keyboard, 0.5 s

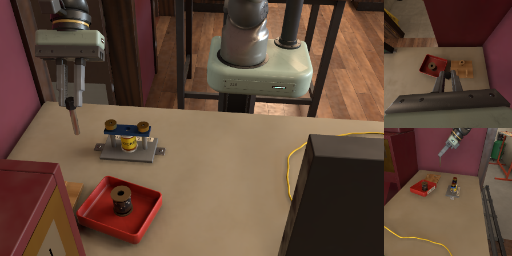R -214 397 566, 0 78 -63, -100 0 0, 15. Camera 601, 0 63 78, 100 -1 0

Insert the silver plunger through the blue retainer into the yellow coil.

> d65 f35 w82 e5 x15
